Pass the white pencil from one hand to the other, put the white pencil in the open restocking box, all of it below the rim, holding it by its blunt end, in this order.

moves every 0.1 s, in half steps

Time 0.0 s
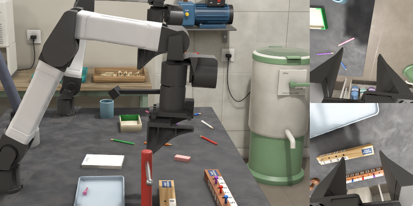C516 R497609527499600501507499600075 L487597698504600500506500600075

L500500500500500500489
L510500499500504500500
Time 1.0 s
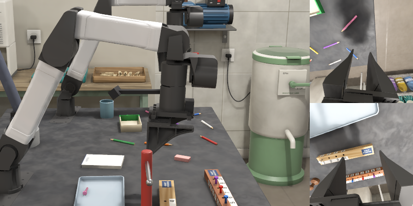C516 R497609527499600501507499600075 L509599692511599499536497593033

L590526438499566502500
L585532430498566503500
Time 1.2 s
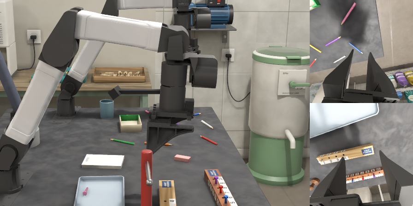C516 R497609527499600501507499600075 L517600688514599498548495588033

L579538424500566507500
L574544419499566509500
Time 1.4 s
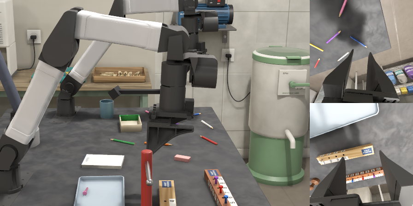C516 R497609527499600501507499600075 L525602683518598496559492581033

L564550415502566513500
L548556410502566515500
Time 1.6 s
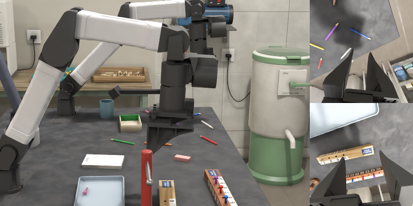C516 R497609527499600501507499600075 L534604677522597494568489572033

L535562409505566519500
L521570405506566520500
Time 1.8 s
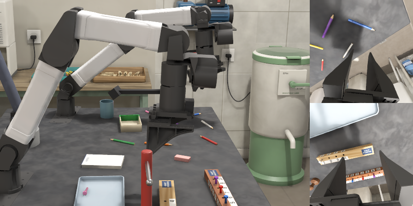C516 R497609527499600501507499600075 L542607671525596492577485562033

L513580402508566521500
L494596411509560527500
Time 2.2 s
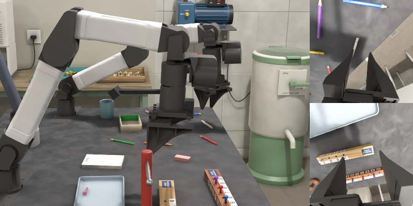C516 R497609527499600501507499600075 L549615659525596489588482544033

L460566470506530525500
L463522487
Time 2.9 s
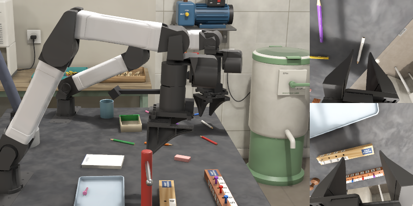C516 R497609527499600501507499600075 L544627655511599491594492532033

L512496484495504490500
L513510482493506489500
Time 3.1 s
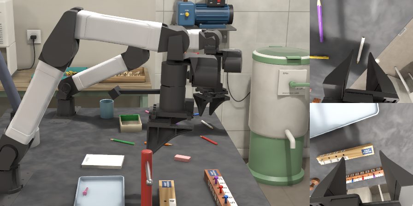C516 R497609527499600501507499600075 L544628655511599491594492532033

L514522481
L517522480
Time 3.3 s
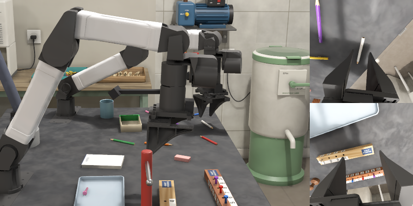C516 R497609527499600501507499600075 L543630655511599490594492532033

L519514481
hold
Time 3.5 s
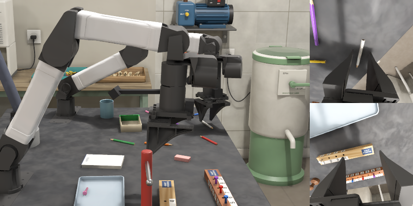C516 R497609527499600501507499600075 L544633654512599490595492532033

L514490485495504490467
hold
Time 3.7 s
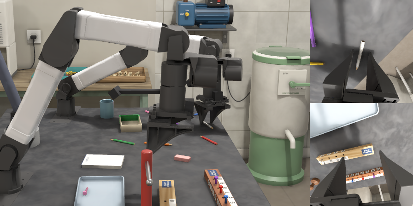C516 R497609527499600501507499600075 L545634654513599489595491531033

L508480486
hold
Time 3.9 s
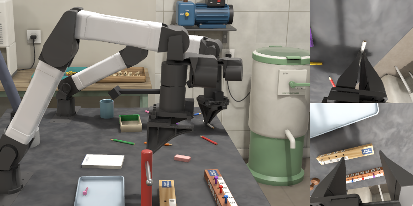C516 R497609527499600501507499600075 L545634654514598489594490531005

hold
hold
R504498512503502495489 L500478488497500498500
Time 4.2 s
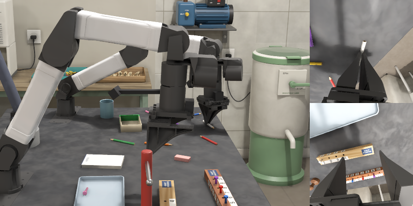C516 R497609528499600501507499600075 L545634654514598489594490531005

R509496527504502490479 L497472486494496501500
R517498545508506484500 L486448473486486503500
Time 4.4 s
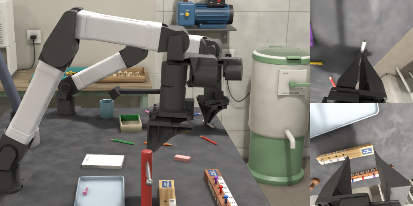C516 R497609528500600502508499600054 L545633654514598489594490532005

R526500565512508477489 L476428455475476503500
R534498587518510471500 L465434439466466505500
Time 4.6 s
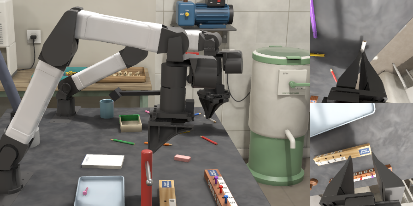C516 R498611531502600503508497600043 L545629652516598486593490536005

R543492602522514464490 L457444424458460507500
R548490612527516460500 L456444414454456507500
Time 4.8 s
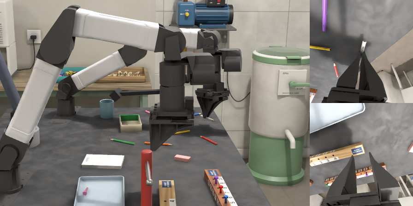C516 R500611537507600506509493599033 L542628649513597481590497543005

R550488618530516460489 L463442407449454503500
R546486620533516462500 L466446404447454505500
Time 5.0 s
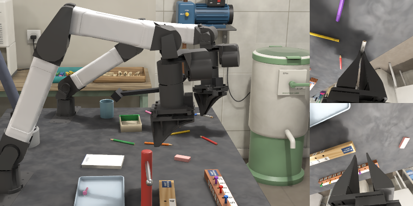C516 R502611544514598511511488599022 L539625644514595474586502551005

R542482622538516462500 L464452405445454509500
R538474625539516463500 L461452403445456513500
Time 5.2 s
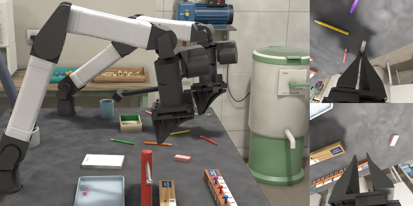C516 R504611551521596516512481597022 L536623639514593466581509558005

R534468627543514465500 L457450403446456516500
R531462629544512466500 L454446403445458517500
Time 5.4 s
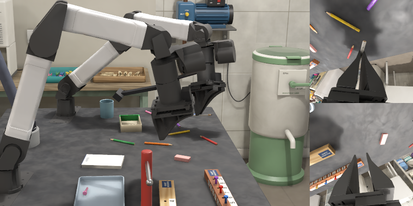C516 R505610559527594523513473595022 L533622635513590459574518564005

R527458632545510469500 L451440404445460520500
R518454631548508471500 L449436407444462522500
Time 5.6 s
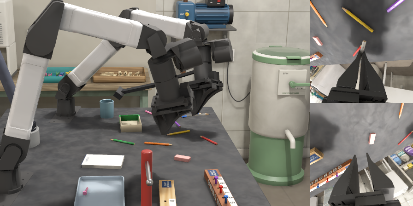C516 R506609567533590530513465593022 L530620630513586451568528568005

R511450631549506474500 L450432410445464525500
R501446628550504477500 L446432413445466527500
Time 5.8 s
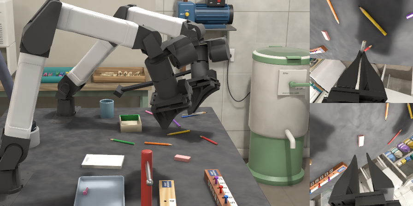C516 R506607574537586537512457589022 L527617625512582444561538570005

R493442625550502479500 L442430415446468530500
R487440624552500480500 L436428418446470535500
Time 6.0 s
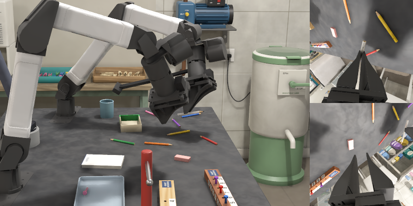C516 R506605582539581544510448585022 L523615621511577437553549569005

R482442621551498482500 L433424421447472536500
R480446617549498486500 L436424428450476535500
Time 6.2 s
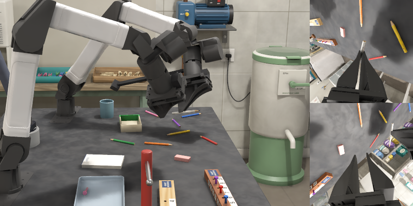C516 R504603589541575551508441580022 L518612617509572431544559568005

R484454610545496488500 L443426437455480531500
R490480600538498495500 L454434448463486526500
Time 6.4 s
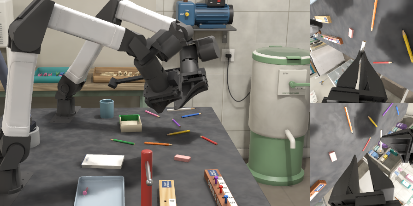C516 R502601596542570558506434575022 L515609613508567426536567564005

R497506585529498499500 L465446462469490521500
R503518563521500501500 L475456473477494514500
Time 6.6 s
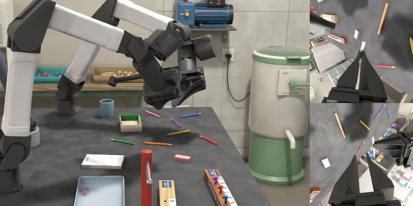C516 R502601601542566562505430571022 L513606611506563422531573561005

R509528546511502502500
R510532530505504503500
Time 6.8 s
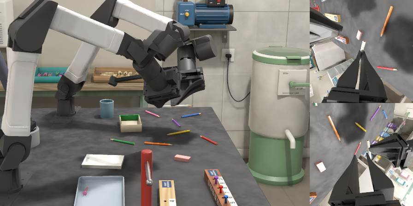C516 R503601604543564564505428569022 L512606611506561421528575560005

hold
R504524509
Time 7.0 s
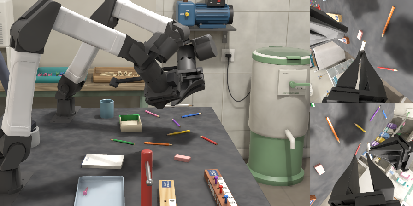C516 R503602605542564564505427568022 L512605610506560420528576559005

L491478492
hold
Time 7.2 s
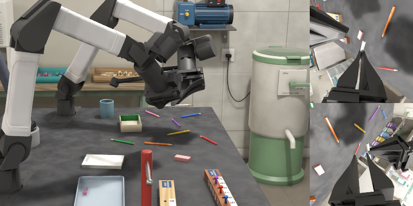C516 R503602605543563565505427568022 L512605610506560420527576559005

hold
R507510519504498500500
R514504534509494496500
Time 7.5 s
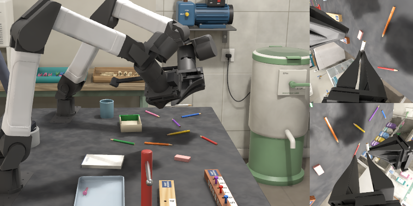C516 R503602605543563565505427568022 L512605610506560420527576559005

R519506549512492496500
R520510562515492495500
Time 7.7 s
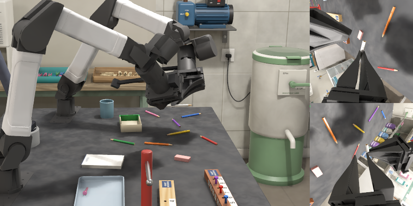C516 R504603607543562566504426567022 L512605610506560420527576559005

R523512561
R528508557511496493500
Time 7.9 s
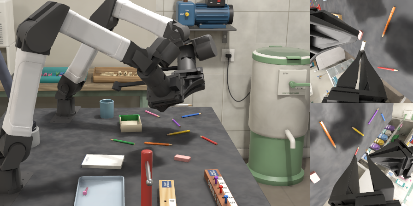C516 R504606611541561567504425566022 L512605610506560420527576559005

R527502547
R526496537
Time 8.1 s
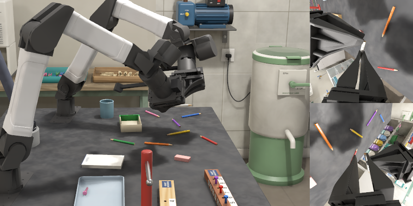C516 R505606613541560568503424565022 L512605610506560420527576559005

R522494530
hold
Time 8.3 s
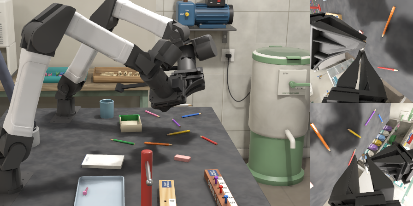C516 R506606614542559569502424564022 L512605610506560420527576559005

hold
hold
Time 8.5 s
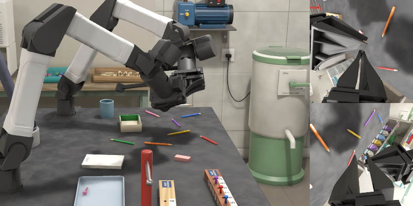C516 R506606615542559569502423564022 L512605610506560420527576559005

R513494513
hold
R512494512502502497478
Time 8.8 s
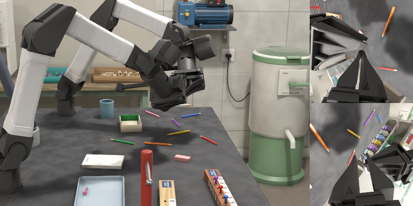C516 R506606615542559569502423564022 L512605610506560420527576559005

hold
hold
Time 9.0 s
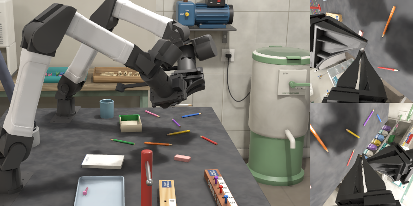C516 R506606615542558570501423564005 L512605610506560420528576559005

hold
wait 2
L490480494494502499510
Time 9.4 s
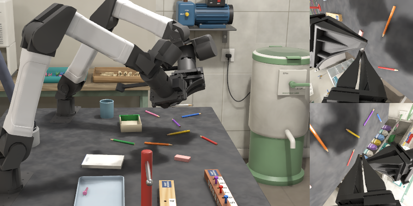C516 R506606615542558569502423564005 L512605610506560420528576559005

hold
hold
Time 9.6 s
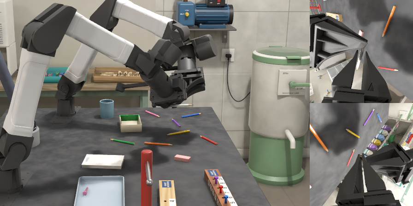C516 R506606615542558569502423564005 L512605610506560420528576559015

hold
L495472504495502497500
L504456521495500492500
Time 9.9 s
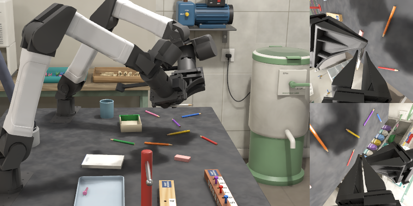C516 R506606615542558569502423564005 L512605610506560420528576559015

R509502512498498496500 L514434546494498491500
R504508517491494495500 L520410574488494493500
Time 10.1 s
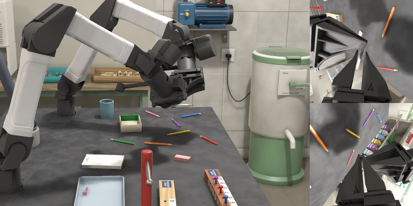C516 R506606615542558569502423564005 L512604612506560420527576559015

R498516527482486491500 L532386600480490495500
R490524539472476485500 L541372617473484495500
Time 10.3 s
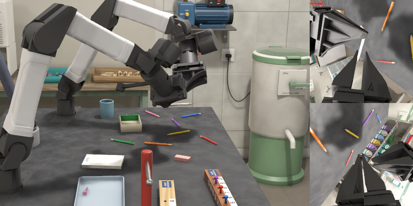C516 R507606617542559569499424565005 L516599619510558419526577558015

R483534546462468481500 L534374617466484498500
R480542548456464480500 L523386604465486500500
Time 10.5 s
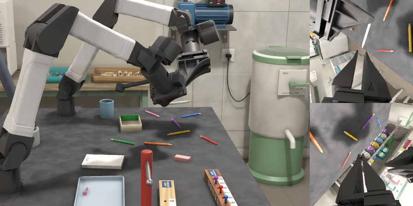C516 R506606620540561569491428569005 L521592628515553417523580555015

R476548546453460478500 L510404583468490502500
R475550541449458476500 L501418559471494501500
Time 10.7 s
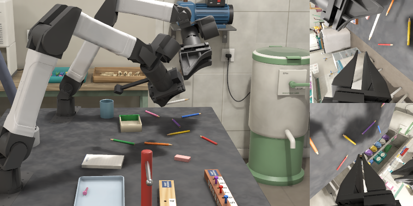C516 R504608625538564567481434573005 L522588635518548414520584551015

R471550536449458476500 L493432538477496500500
R467548531447456475500
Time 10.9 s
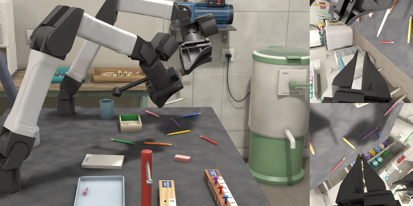C516 R502610628536568564471442577005 L523585638519545413518586548015

R464544527447454475500
R464542525447454475500
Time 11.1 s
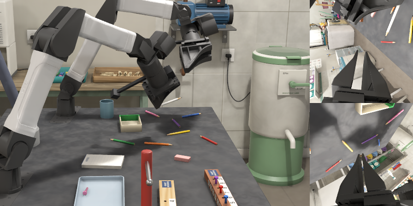C516 R500611631534572561461451578005 L523584638519543412518587546015

R464540520449452476500 L488468497
R463538517449452476500
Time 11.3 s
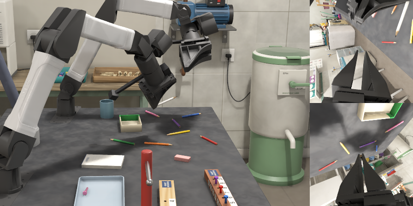C516 R497612634532575558451461578005 L522584638519543412518587546015

R463536515449452476500
R461536514449450476500
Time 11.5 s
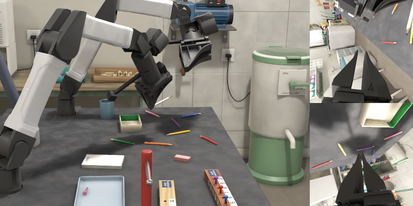C516 R495614636531578555441470575005 L522584638519542411518587546015

R462534512451450477500
R460532511451448477500
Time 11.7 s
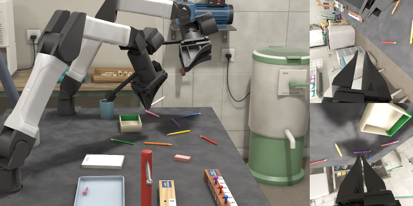C516 R492615638529581551432480571005 L522584638519542411518587546015

R461530509451448477500
R463528507451448477500
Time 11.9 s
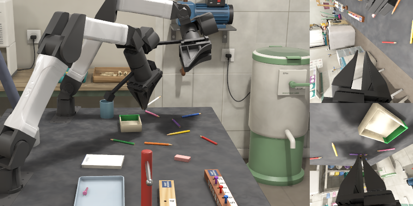C516 R490615640528583547424489565005 L522584638519542411518587546015

R462526505453448478500
R460522504453448478500
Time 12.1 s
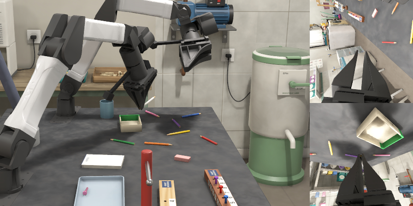C516 R487616641528586543418498557005 L522584638519542411518587546015

R460522501453446478500
R461522499453446478500
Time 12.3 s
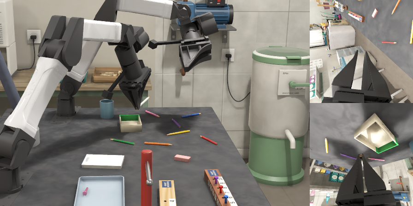C516 R484616643527588540412506547005 L522584638519542411518587546015

R462524500454448479500
R468532499456450480500
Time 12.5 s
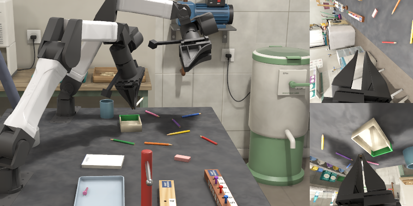C516 R481617644527589536408514536005 L522584638519542411518587546015

R476534497464458482500
R485530493474468484500
